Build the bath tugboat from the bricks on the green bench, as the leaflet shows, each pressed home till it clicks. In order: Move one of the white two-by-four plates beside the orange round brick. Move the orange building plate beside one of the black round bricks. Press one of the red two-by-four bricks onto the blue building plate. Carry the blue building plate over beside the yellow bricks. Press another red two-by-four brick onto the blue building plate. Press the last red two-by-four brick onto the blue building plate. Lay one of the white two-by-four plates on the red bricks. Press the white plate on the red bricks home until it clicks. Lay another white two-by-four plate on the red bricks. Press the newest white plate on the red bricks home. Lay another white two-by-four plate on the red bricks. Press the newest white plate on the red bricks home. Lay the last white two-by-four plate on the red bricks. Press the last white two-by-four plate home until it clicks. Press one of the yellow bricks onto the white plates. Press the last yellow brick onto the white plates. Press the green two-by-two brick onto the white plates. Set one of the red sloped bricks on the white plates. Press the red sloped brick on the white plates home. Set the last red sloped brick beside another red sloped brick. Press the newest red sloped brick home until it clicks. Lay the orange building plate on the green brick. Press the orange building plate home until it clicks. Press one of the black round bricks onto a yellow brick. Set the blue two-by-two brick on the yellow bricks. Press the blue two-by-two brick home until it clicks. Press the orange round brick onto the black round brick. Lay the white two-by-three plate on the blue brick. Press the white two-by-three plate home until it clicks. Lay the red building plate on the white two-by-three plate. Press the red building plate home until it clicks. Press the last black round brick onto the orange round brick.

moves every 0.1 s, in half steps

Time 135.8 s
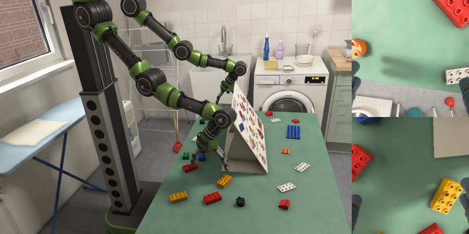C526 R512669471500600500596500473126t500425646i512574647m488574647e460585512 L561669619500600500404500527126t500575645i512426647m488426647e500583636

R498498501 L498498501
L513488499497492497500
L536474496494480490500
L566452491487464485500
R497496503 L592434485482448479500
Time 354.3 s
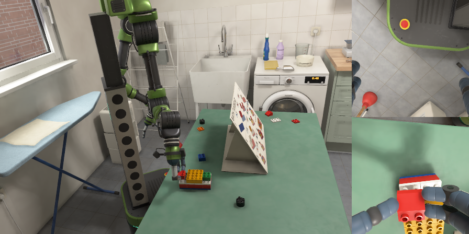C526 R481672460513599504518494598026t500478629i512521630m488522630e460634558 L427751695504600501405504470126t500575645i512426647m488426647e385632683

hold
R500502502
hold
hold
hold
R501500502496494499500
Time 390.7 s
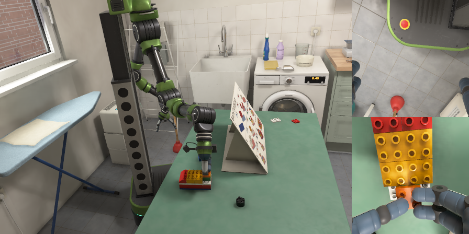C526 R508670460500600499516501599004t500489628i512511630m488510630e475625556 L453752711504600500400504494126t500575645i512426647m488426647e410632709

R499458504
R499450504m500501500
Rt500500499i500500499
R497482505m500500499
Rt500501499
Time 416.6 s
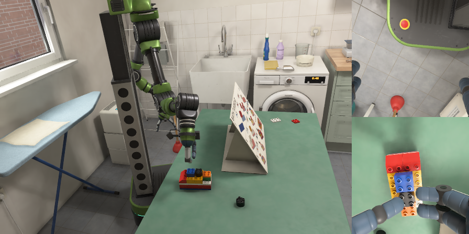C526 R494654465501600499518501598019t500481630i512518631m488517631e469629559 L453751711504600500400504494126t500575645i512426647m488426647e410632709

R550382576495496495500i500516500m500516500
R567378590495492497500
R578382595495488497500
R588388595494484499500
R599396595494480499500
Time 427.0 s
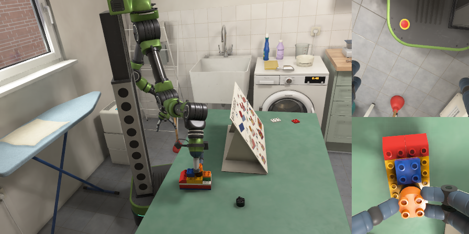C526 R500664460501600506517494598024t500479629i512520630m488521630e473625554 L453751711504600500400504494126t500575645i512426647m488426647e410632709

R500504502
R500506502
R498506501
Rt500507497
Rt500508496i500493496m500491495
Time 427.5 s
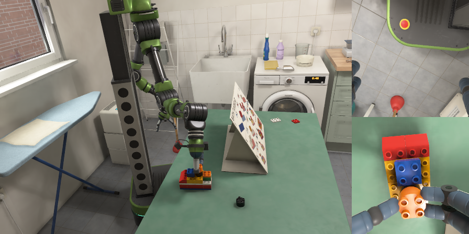C526 R500665461501600506517494598023t500480629i512520630m488521630e473625554 L453751711504600500400504494126t500575645i512426647m488426647e410632709

Rt500510496i500492496m500490495
Rt500510496i500491496m500489495
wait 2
R500510502
R500518502
R500526502
R498532501
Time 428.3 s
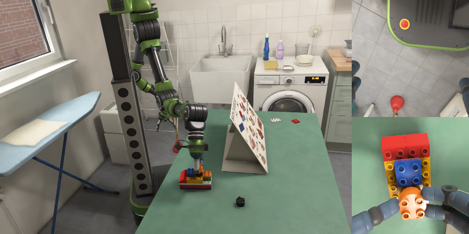C526 R500666461501600506517494598023t500480628i512520630m488521630e473625554 L453751711504600500400504494126t500575645i512426647m488426647e410632709

hold
Rt500511495m500490497
R500524502
hold
hold
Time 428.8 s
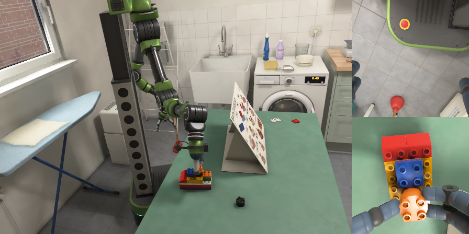C526 R500667460501600506517494598023t500482627i512521630m488522630e473625554 L453752711504600500400504494126t500575645i512426647m488426647e410632709

R499510504t500507497i500493497m500492497
R499498504t500502499i500497499m500497499
R499492504t500499500i500501500m500501500
R499488504t500498500i500502500m500502500
R499488504t500497500i500504500m500503500
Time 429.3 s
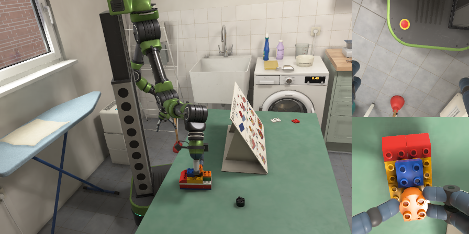C526 R500666460501600507517493598027t500479627i512523630m488524630e472625554 L453751711504600500400504494126t500575645i512426647m488426647e410632709

R499486504t500496500i500504500m500504500
R500482502t500492501i500506500m500506500
R500476502t500493502m500504500
R500470500
R500460502
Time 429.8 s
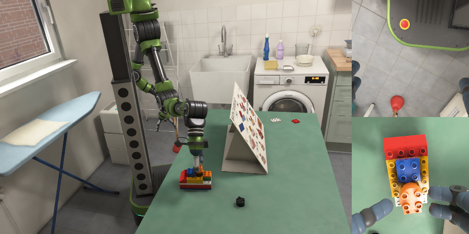C526 R500662460501600506517494598040t500471629i512529630m488529630e473625553 L453751711504600500400504494126t500575645i512426647m488426647e410632709

R500436502t500499501
R503410507
R512378511498500500500
R524358518
R541348528498498500500
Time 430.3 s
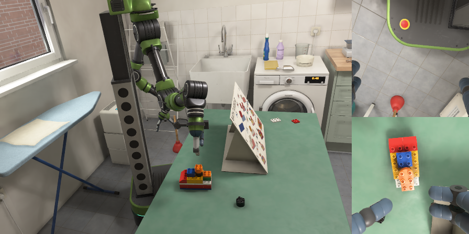C526 R502640462501600505517495598041t500470629i512529630m488529630e475622549 L453751711504600500400504494126t500575645i512426647m488426647e410632709

R555350538
R573362548498496501500
R587378558498496501500
R605402570496494501500
R617426579496494501500
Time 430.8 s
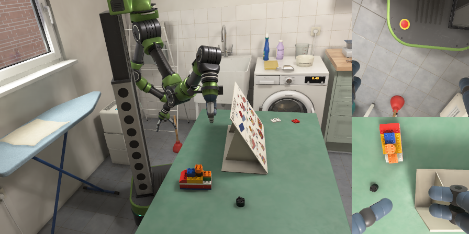C526 R520614473500600502514498599041t500470629i512529630m488529630e487614545 L453751711504600500400504494126t500575645i512426647m488426647e410632709

R630456586494494501500
R635478590494494501500
R637492590494494501500
R634500587494492501500
R621514580
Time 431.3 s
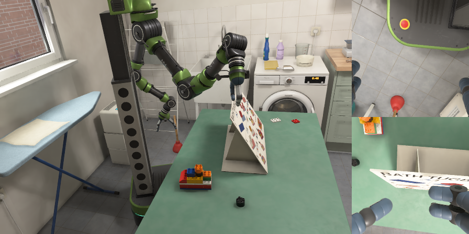C526 R548610491499600497509503600041t500470629i512529630m488529630e502612554 L453751711504600500400504494126t500575645i512426647m488426647e410632709

R601526567496494499500
R563524546
R529512523
hold
hold
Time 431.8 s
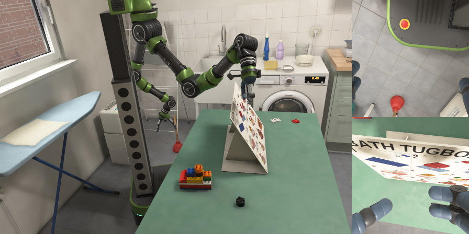C526 R559614498500600496507504600041t500470629i512529630m488529630e507612560 L453751711504600500400504494126t500575645i512426647m488426647e410632709

R498498501
hold
B502503504
B508513515
B517527530
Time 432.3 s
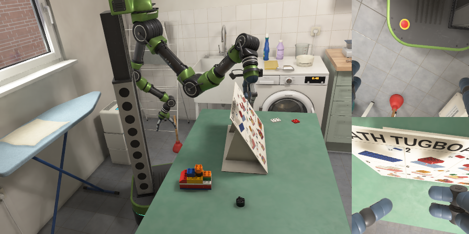C526 R564614503500600497504503600041t500470629i512529630m488529630e510612563 L453751714504600501400504491126t500575645i512426647m488426647e410632710

B525539543
B529546551
B530549554
B527545551
B522536541
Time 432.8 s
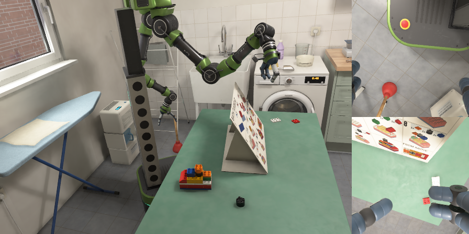C526 R602613557500600496487504599041t500470629i512529630m488529630e536612602 L455752743503600500404503474126t500575645i512426647m488426647e413632729

B514523526
hold
hold
hold
hold
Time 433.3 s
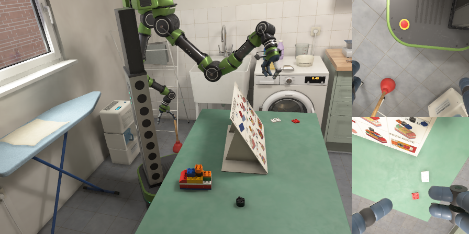C526 R605614563501600497484504599041t500470629i512529630m488529630e541612612 L453751746504600501404504471126t500575645i512426647m488426647e412632735

hold
hold
hold
hold
hold
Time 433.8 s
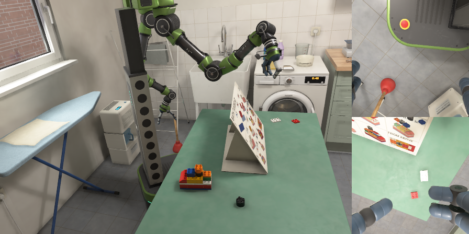C526 R606613565501600496484504599041t500470629i512529630m488529630e541612612 L454751747504600501404504471126t500575645i512426647m488426647e412632735

hold
hold
hold
hold
R495502503 L498506501
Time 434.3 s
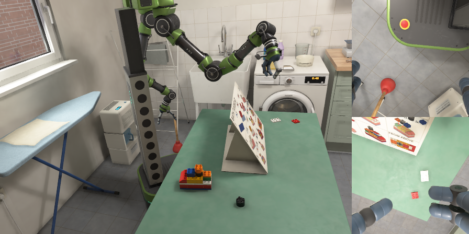C526 R606614564501600496484504599041t500470629i512529630m488529630e541612612 L454751747504600501404504471126t500575645i512426647m488426647e412632734

R496516501e500518500 L498518500e500518500
R496536499e500536500 L498536500e500536500
R498554500e500552500 L500554500e502552500
R498562501e498558501 L500564502e506558501
R498560501e498558501 L500564502e506558501
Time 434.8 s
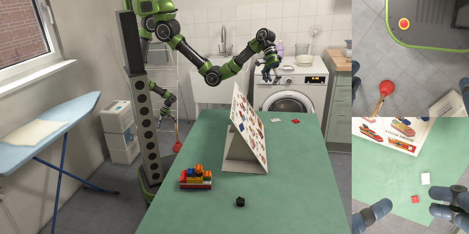C526 R606623564501600496484504599041t500470629i512529630m488529630e541619612 L454761747504600501404504471126t500575645i512426647m488426647e413639735

R497554503e500556502 L498558501e502556500
R498552501e500554500 L498554501e500554500
R496550501e500552500 L498552500e498552500
R498548501e502552500 L498550500e498552500
R498536501e507546497 L498540500e490550498
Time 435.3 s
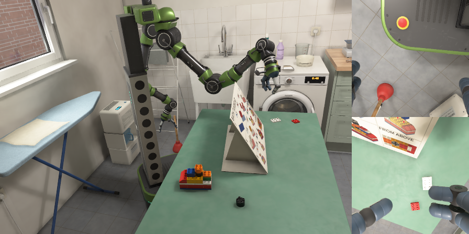C526 R606635564501600496484504599041t500470629i512529630m488529630e540631612 L454772747504600501404504471126t500575645i512426647m488426647e413651735

R498520501 L498524501e490534498
hold
hold
hold
hold
hold
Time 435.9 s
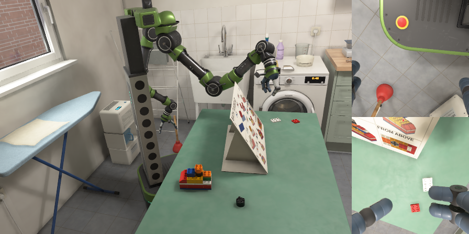C526 R606636564501600496484504599041t500470629i512529630m488529630e541635612 L453774747504600501404504471126t500575645i512426647m488426647e412655734

R526500529498500500500
R553504554496498499500
R572530570
R570562568496498499500
R555600554
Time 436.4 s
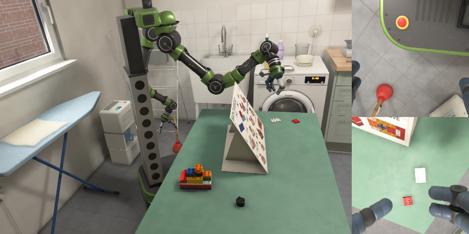C526 R616641573501600494483506598041t500470629i512529630m488529630e545634618 L454774747504600501404504471126t500575645i512426647m488426647e412655734

R538624538
R521638524498498500500
R511640515
R504626511
R501604506
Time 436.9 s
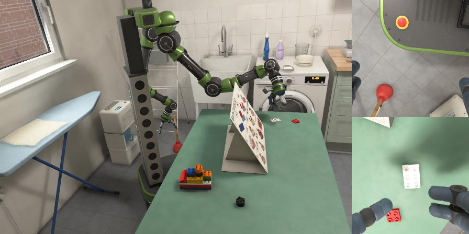C526 R622669579500600493482507598041t500470629i512529630m488529630e539640623 L453774747504600501404504471126t500575645i512426647m488426647e412655734

R499566504
hold
hold
hold
hold
hold
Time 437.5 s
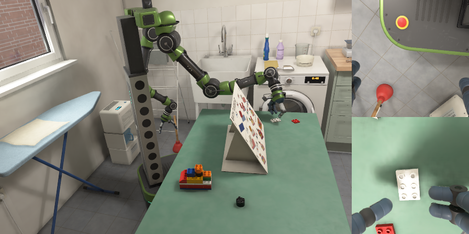C526 R622677579501600493482507598041t500470629i512529630m488529630e537642624 L453774747504600501404504471126t500575645i512426647m488426647e412655734

R499516498500502498500
R499534498
R499540498
R498530500
hold
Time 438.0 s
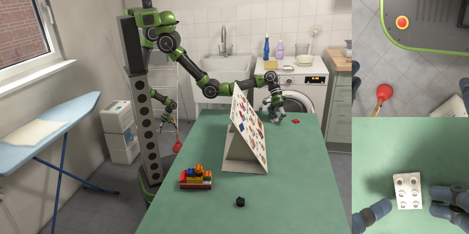C526 R622683579501600493483507598041t500470629i512529630m488529630e537643624 L454774747504600501404504471126t500575645i512426647m488426647e412655734

hold
R496500501
hold
hold
hold
Rt500508500i500492500m500492500
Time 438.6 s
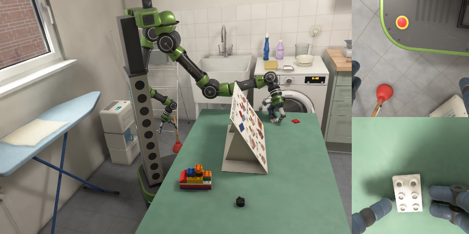C526 R622684579502600493483507598041t500471629i512529630m488529630e536643624 L453774747504600501404504471126t500575645i512426647m488426647e412655734

Rt500512500i500488500m500488500
Rt500512500i500488500m500488500
Rt500501500i500499500m500499500
Rt500502498i500499499m500499499
Rt500502498i500499499m500499499
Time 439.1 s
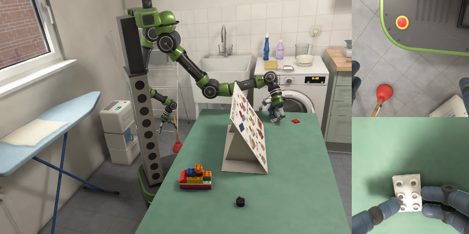C526 R622684579502600493483507598022t500481629i512520630m488520630e536643624 L453774747504600501404504471126t500575645i512426647m488426647e412655734

R500496500t500505498i500496499m500496499
R498490500
R505474495500504502500
R518452484500512508500
R530426462503522515500
